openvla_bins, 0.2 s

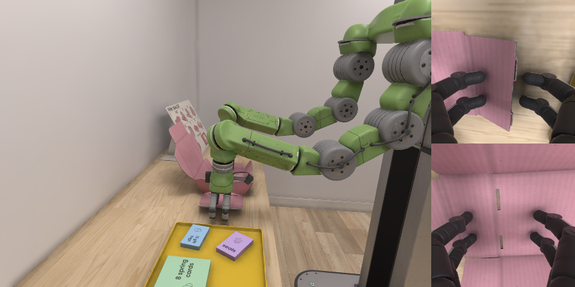R 49 118 1095, -3 97 26, -14 25 -96, 85, tips 19 -50 146, 18 51 146, -18 50 146, -18 -50 146. L 15 212 789, -3 92 39, -13 38 -92, 45, tips 18 31 131, 18 -30 131, -18 -31 131, -18 31 131. Base. Camera 418, 1 -96 -26

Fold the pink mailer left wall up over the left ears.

128 128 128 128 128 128 186 128 128 128 128 127 128 128 128 128 128 127 128 128 129 128 128 128 128 92 128 128 128 128 128 128 128 128 128 128 128 128 128 128 128
